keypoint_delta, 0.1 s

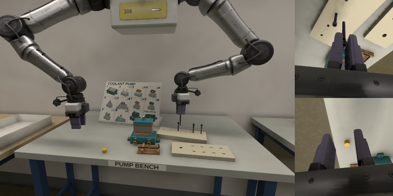R -304 250 642, 0 100 0, 4 0 100, 34. L 173 238 779, 0 100 0, 15 0 -99, 9. Base. Camera 1240, 0 21 98, 100 1 0

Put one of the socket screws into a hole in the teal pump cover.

R500500500 L468485493502499509499500491 B500500500
